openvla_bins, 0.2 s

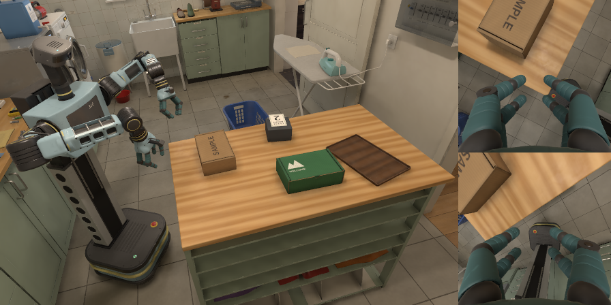R -296 23 1131, 17 60 78, -31 78 -54, 45, tips 19 -30 131, 19 31 131, -19 30 131, -19 -31 131. L -269 -188 1402, 34 89 29, -76 44 -47, 26, tips 19 21 131, 19 -21 131, -19 -21 131, -19 21 131. Base. Camera 1756, -8 -78 -62

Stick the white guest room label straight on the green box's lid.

128 128 128 128 128 128 104 128 128 128 128 128 128 128 128 128 128 128 128 128 128 128 128 128 128 60 128 128 128 128 128 128 128 128 128 128 128 128 126 173 114
